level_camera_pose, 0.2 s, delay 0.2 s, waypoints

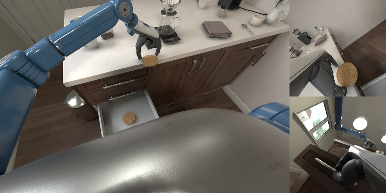R -48 880 204, -69 42 58, -32 -91 28, 0, tips 22 50 176, 24 69 177, 9 64 89, -14 61 80, -31 59 72. L 22 458 589, 0 100 0, -93 -1 -36, 57, tips 21 -13 177, 22 -121 179, 9 -62 106, -14 -57 94, -31 -55 85. Camera 921, 0 84 54, 100 0 0
R488720301431542558468409528000t500500500i500500500m500500500r500500500l500500500 L506614397500600500407499464057t500500500i500500500m500500500r500500500l500500500

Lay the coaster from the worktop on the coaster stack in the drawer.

R488720301431544557466410527000t497535485i505472487r500500499l501500500 L510613388499600500407499464070t500509500i500492499l501500500
